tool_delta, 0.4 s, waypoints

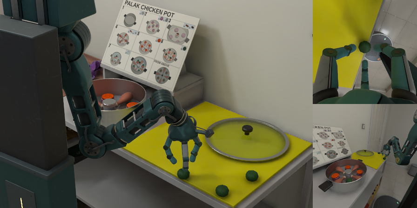R 96 906 1356, 6 100 -6, -83 2 -56, 50, tips 0 -34 152, 29 17 152, -29 17 153. Base. Camera 978, 0 46 89, 100 -1 0

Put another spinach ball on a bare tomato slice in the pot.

R497501542500500500501t500500500i500500500m500500500
